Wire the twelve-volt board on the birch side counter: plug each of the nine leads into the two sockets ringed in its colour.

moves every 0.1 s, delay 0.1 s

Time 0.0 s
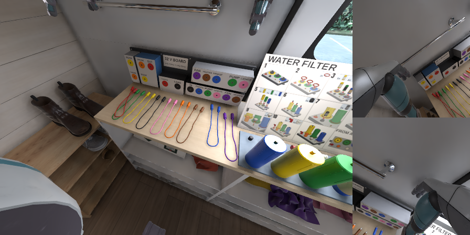C549 R562520363499600501544500590119t521486652i530630654m506630655e629504263 L417514384500600499456499410119t521514652i530370654m506370654e340523293 E526549

hold
B495500500
B482500500
B466500500
B457500500
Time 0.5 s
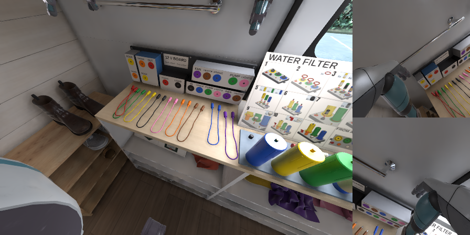C549 R562521363499600500544501590119t521486652i530630654m506630655e629503263 L417515384499600498456498410119t521513652i530370654m506370654e340522293 E526549

B460500500
B475500500
B490502501
B498507505
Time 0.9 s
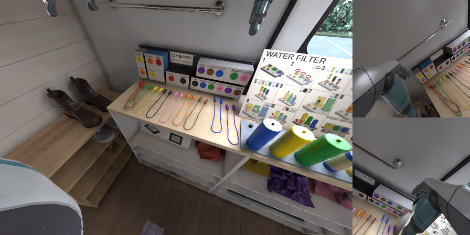C548 R562518363500600502544498590119t521486652i530630654m506630655e630504266 L417513384500600500456500410119t521514652i530370654m506370654e341524296 E526549

B496515512
B490523519
B484529524
B481532527
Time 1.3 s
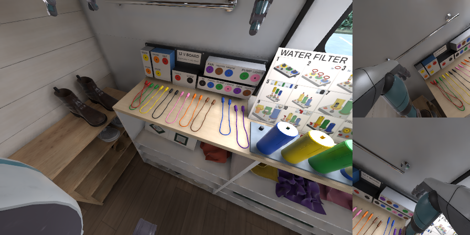C549 R562520363499600500544500590119t521486652i530630654m506630655e631504261 L417514384499600499456498410119t521514652i530370654m506370654e342522294 E526549

B480534529
B482533528
B484530525
B487525521
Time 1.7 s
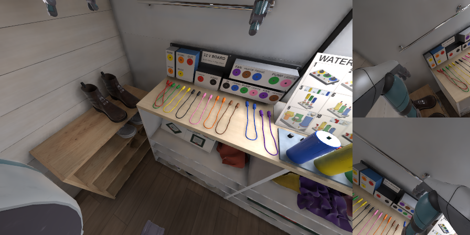C549 R562520363499600500544500590119t521486652i530630654m506630655e632504261 L417514384500600499456499410119t521514652i530370654m506370654e343523294 E526549

B490519516
B494511509
hold
hold
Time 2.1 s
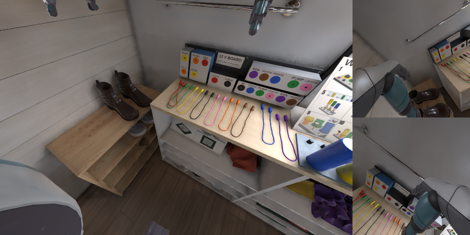C549 R562519363500600501544499590119t521486652i530630654m506630655e630504263 L417514384500600499456499410119t521514652i530370654m506370654e341523293 E526549

hold
hold
hold
hold
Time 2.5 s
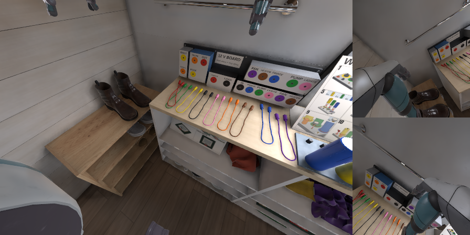C549 R562520363499600501544500590119t521486652i530630654m506630655e629504263 L417514384499600499456499410119t521514652i530370654m506370654e340523293 E526549

hold
hold
E499499
E484491
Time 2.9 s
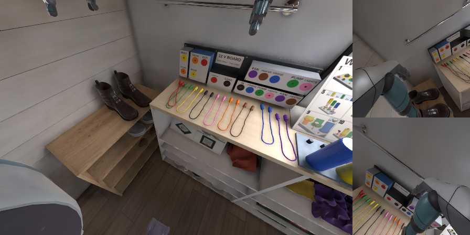C549 R562520363499600501544500590119t521486652i530630654m506630655e629504263 L417514384500600499456499410119t521514652i530370654m506370654e340523293 E526549

E456477
E426462
E408453
E413455
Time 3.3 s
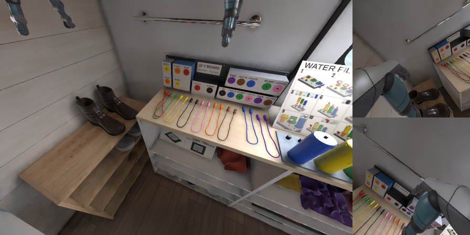C542 R530522372499600500522500598119t521486652i530630654m506630655e618506290 L384517359500600499478499402119t521514652i530370654m506370654e330525254 E512542

E438468
hold
hold
hold
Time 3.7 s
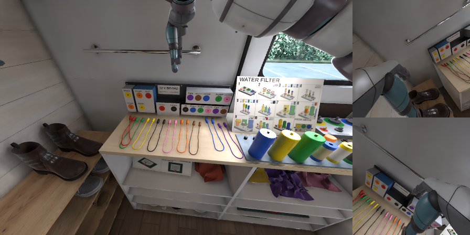C536 R500524374499600500501500600119t521486652i530630654m506630655e603508312 L360519332500600499499499400119t521514652i530370654m506370654e328528217 E500536

hold
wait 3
Li499500500m500506500
Li496500500m500535495
Li494500499m501565470
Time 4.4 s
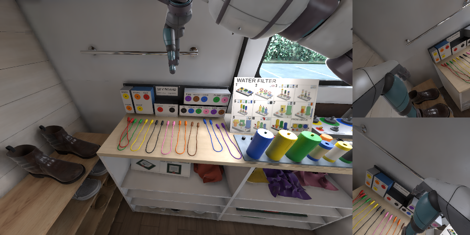C535 R498524374499600500501500600119t521486652i530630654m506630655e602508313 L359519330500600499499499400117t521514652i529371654m506382654e329528215 E500535

Li493500499m502563449
Lm503537447
Lm502512468
hold
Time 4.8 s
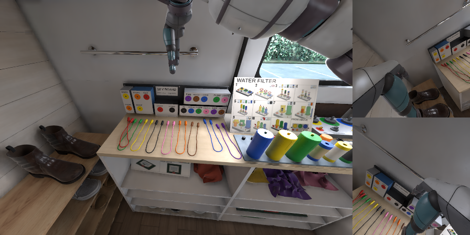C535 R498524374499600500501500600119t521486652i530630654m506630655e602508313 L359519330500600499499499400086t521514652i522370653m508444600e329528215 E500535

Lm500501496
Lt500499500i500508502
L504505501t500496501i500512502
L508510502500500501500t500493501i500513501
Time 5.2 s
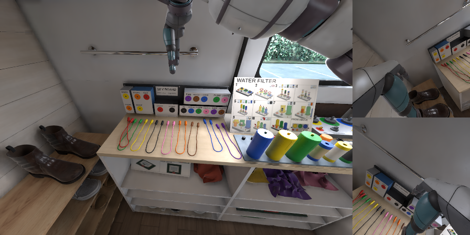C535 R498524374499600500501500600119t521486652i530630654m506630655e602508313 L359519330500600499499499400082t522513652i522375654m508446593e329528215 E500535

L511514503t500491501i500511500
L513514503500501501500t500489500i500510500
L517518504500501501500t500489500i500510500
L521523505500501502500t500489500i500511494
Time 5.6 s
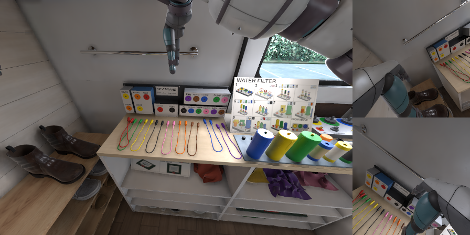C535 R498524374499600500501500600119t521486652i530630654m506630655e602508313 L363524331499600499499499400063t522501653i522390654m508446593e328530216 E500535

L523528505t500489500i501511488
L525529505500501502500t500491498i502510484
L526530506t501490492i503509487
L526529506500501502500t502489484i502509493
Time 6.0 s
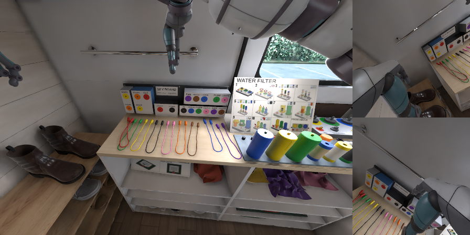C535 R498524374499600500501500600119t521486652i530630654m506630655e602508313 L373536333495600499498499400042t522488652i524406640m508446593e328532217 E500535

L526529506t502490482i502509497
L526529506501501502500t501492488i501506499
L525529506t500492495i500505500
L525529506501501501500t500490499i500503500
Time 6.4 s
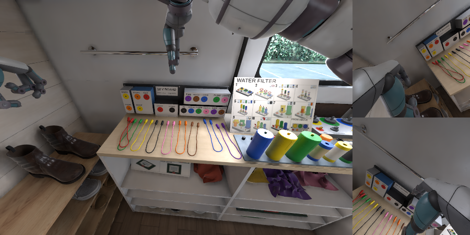C535 R498524374499600500501500600119t521486652i530630654m506630655e602508313 L385549336492600499497499400023t524474634i526416635m508446593e329527217 E500535

L525529506500501501500
L526529506500501502500t501498498i501506498m500500499
L526529506501501502500t500503500i500501500m500500501
L527529506501501502500t500501500i500499500m500500501
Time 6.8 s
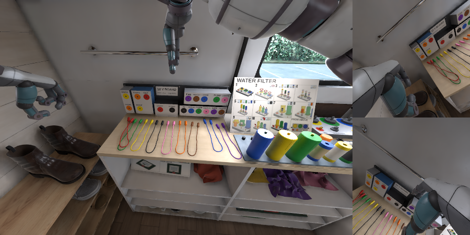C535 R498524374499600500501500600119t521486652i530630654m506630655e602508313 L395561339489599499496499400015t525468633i526421634m508446592e331516220 E500535

L526529506501501501500t500499500i500501500m501500500
L526529507501501501500t501490497i502509496m500500497
L526530506501501501500t500498500i500499500m500500499
L525529506501501502500m500500501
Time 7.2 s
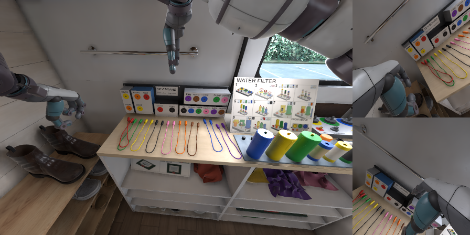C535 R498524374499600500501500600119t521486652i530630654m506630655e602508313 L404572341487599500495499400008t525464632i527424633m509446591e334507225 E500535

L525529506500501502500
L526529506500501501500m500500501
L526529506501501501500
L525530506501501501500
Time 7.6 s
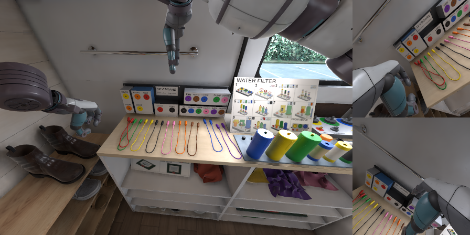C535 R498524374499600500501500600119t521486652i530630654m506630655e602508313 L414584343484599500494499400014t525466633i526418635m509446593e340496238 E500535

L525529506501501501500
L525528506500501502500
L523526505
L521524505501501501500
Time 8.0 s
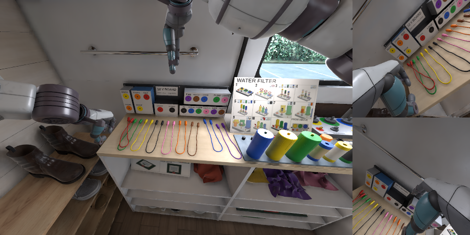C535 R498524374499600500501500600119t521486652i530630654m506630655e602508313 L426597345481598501492499400014t524466633i526418635m509446593e350490257 E500535

L516519504501501501500
L511513502
L508509502
L507508501
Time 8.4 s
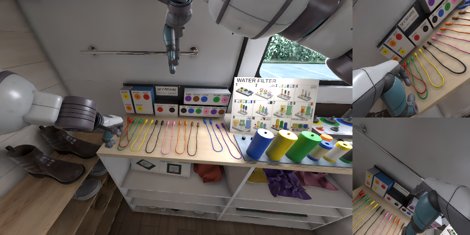C535 R498524374499600500501500600119t521486652i530630654m506630655e602508313 L431603347480598501492500400014t524466633i526418635m509446593e354491265 E500535

L508509502
L508509502500501501500
L506506501
hold
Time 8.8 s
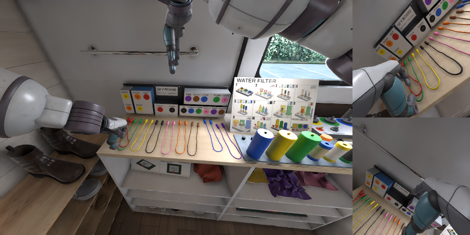C535 R498524374499600500501500600119t521486652i530630654m506630655e602508313 L434606347479598502491500400014t524466633i526418635m509446593e357491270 E500535

L500500500
hold
hold
hold
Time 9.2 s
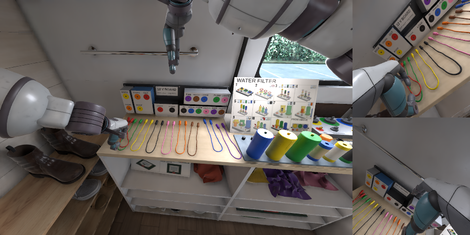C535 R498524374499600500501500600119t521486652i530630654m506630655e602508313 L434606347479598502491500400014t524466633i526418635m509446593e357491270 E500535

L499507501
L497513501501499500500
L497516501
L498515500
L500512500
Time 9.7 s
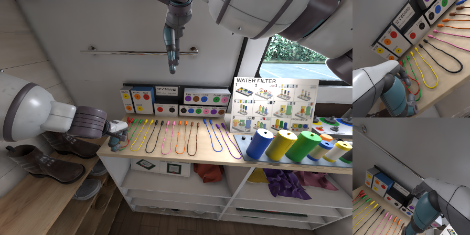C535 R498524374499600500501500600119t521486652i530630654m506630655e602508313 L433610348479598502492500400014t524466633i526418635m509446593e357494272 E500535

L500510500
L500505500
L500502500
L500501500
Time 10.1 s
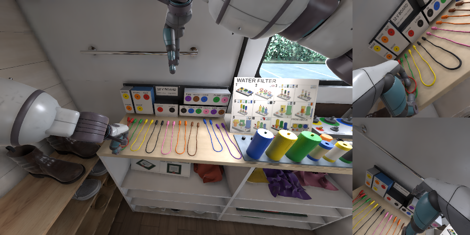C535 R498524374499600500501500600119t521486652i530630654m506630655e602508313 L433614348479598502492501400014t524466633i526418635m509446593e357496274 E500535

Lt500499500i500501500
Lt500495500i500504500
hold
Li500504500
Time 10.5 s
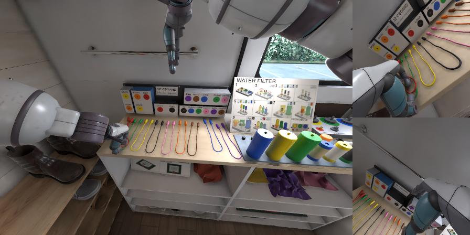C535 R498524374499600500501500600119t521486652i530630654m506630655e602508313 L433614348479598502492501400012t524465633i526419635m509446593e357496274 E500535

Li500504500
Li500504500
Lt500498500i501504500
Lt500497500i501504500
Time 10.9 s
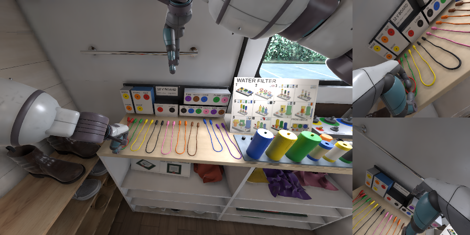C535 R498524374499600500501500600119t521486652i530630654m506630655e602508313 L433614348479598502492501400006t524462633i527425635m509446593e357496274 E500535

Lt500496500i500504500
Lt500496500i500504500
Lt500496500i500504500
Lt500496500i500504500
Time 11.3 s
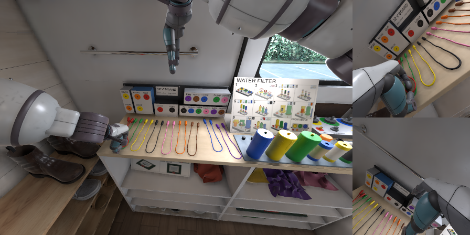C535 R498524374499600500501500600119t521486652i530630654m506630655e602508313 L433614348479598502492501400000t524458633i527430635m509446593e357496274 E500535

Lt500496500i500504500
Lt500496500i500504500
Lt501496500i501504499
Lt501496500i501504499
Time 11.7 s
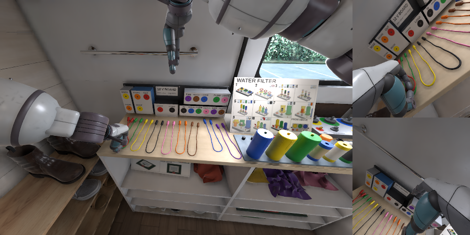C535 R498524374499600500501500600119t521486652i530630654m506630655e602508313 L433614348479598502492501400000t524455633i528434635m509446593e357496274 E500535

Lt501496500
Lt501498499i500502499
Lt501494497i501506497m500500497
Lt501492496i501507496
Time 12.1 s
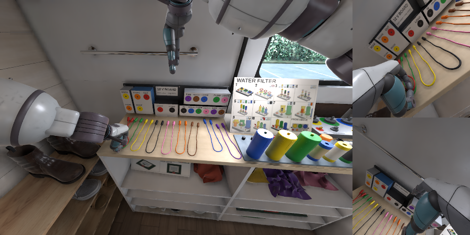C535 R498524374499600500501500600119t521486652i530630654m506630655e602508313 L433614348479598502492501400000t524454633i528436636m509446593e357496274 E500535

Lt501497498i500501498
Lt501506499i499490499m500500501
Lt500512501i498483500m500500503
Lt500513502i498483501
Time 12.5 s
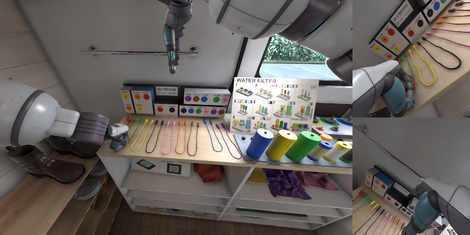C535 R498524374499600500501500600119t521486652i530630654m506630655e602508313 L433615348479598502492501400000t524455632i528431634m509446591e357496274 E500535

Lt500511501i499490501
Lt500509501
hold
hold
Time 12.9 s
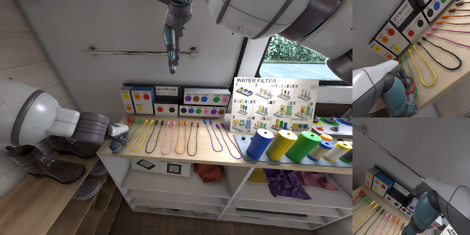C535 R498524374499600500501500600119t521486652i530630654m506630655e602508313 L433614348479598502492501400015t524467633i526418635m509446593e357496274 E500535

L500500500
hold
Lt500501501
L500500500t500500501
hold
L500500500t500499501
Lt500499500
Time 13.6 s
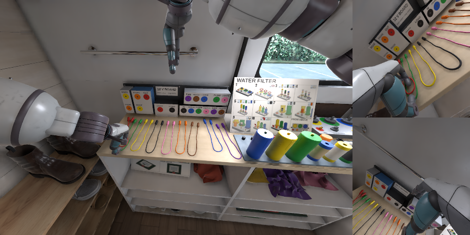C535 R498524374499600500501500600119t521486652i530630654m506630655e602508313 L433614348479598502492501400016t524468634i526417635m509446593e357496274 E500535

hold
L499503500t500499500
L500505500t500498500i500502500
Lt500495500i500505500
Li500505500
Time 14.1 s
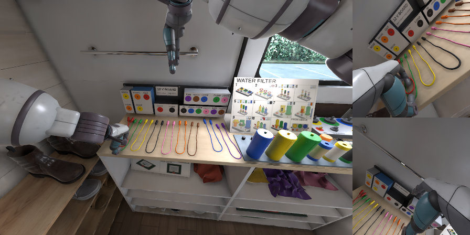C535 R498524374499600500501500600119t521486652i530630654m506630655e602509313 L433615348479598502492500400013t523466633i526419635m509446593e357496274 E500535

Lt501501500i500505500
Li501505500
Li501505500
Li501505500
